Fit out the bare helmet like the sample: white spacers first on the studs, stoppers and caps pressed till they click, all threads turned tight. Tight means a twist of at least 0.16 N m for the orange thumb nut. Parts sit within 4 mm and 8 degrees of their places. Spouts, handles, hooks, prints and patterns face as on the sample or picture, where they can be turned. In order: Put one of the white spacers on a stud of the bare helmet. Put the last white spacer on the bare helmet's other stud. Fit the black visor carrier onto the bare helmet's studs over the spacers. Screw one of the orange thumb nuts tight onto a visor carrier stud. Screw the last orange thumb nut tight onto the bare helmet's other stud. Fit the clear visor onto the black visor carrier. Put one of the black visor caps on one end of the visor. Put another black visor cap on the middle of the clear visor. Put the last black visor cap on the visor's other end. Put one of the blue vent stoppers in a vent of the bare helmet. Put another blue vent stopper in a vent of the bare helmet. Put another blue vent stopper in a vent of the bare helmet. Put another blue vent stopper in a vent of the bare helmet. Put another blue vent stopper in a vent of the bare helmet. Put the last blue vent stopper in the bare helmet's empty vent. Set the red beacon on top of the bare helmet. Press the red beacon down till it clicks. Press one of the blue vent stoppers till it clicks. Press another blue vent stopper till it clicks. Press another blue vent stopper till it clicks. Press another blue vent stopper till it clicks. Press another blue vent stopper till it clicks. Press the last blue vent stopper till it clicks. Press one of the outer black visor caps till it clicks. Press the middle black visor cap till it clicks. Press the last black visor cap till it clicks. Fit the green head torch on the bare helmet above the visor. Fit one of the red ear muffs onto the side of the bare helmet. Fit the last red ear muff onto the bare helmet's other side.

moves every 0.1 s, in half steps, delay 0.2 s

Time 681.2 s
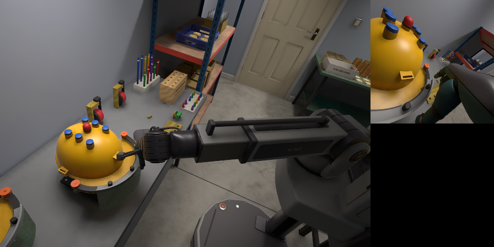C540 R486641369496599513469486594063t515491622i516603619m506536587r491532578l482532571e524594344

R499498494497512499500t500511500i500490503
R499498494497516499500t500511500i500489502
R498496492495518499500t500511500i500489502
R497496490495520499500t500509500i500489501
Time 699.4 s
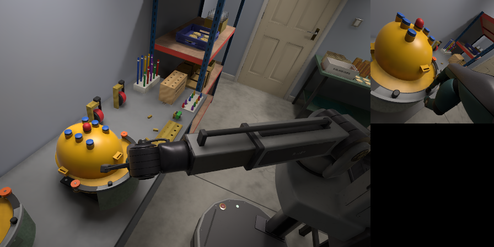C540 R482643353494600503486496599008t515528622i515566623m507536587r491532578l482532570e516594333

R497502511496532498500
R497502511496534498500
R497502511494534497500
R497502511494532497500
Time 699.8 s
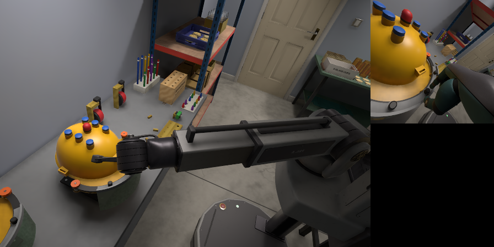C540 R482643355497600501509499600008t515528622i515566623m507536587r491532578l482532570e508593334

R497500511496528498500
R498500508496524498500
R500506507496516498500
R499512505497510499500
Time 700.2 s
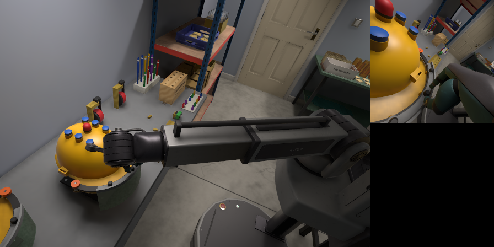C540 R482643356498600498532503595008t515528622i515566623m507536587r491532578l482532570e501592337

R499518505
R499522503500502500500
R501514502
R499504503
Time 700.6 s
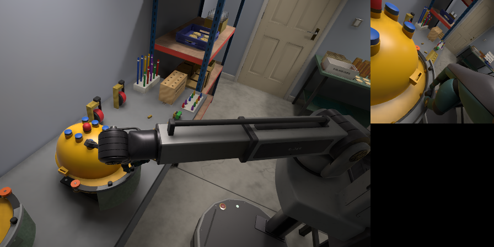C540 R482646357499600497539504592008t515528622i515566623m507536587r491532578l482532570e499595338

hold
hold
Rt500502500i500498500
Rt500505500i501495499
Ri501495499
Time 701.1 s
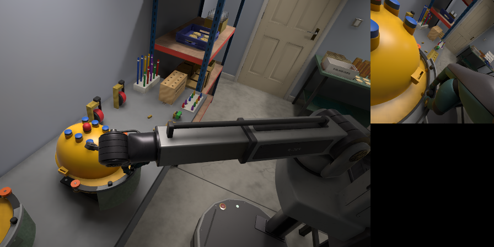C540 R482647357499600497539504592007t515529622i515566623m507536587r491532578l482532570e499596338

Rt500505500i500498500
Rt500504500i499502500
Rt500504500
Rt500499500i500499500
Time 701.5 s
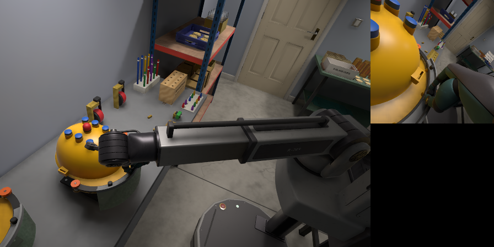C540 R482647357499600497539504592000t515534622i516563622m507536587r491532578l482532570e499596338

Ri501496499
Ri501495499
hold
Ri499504501
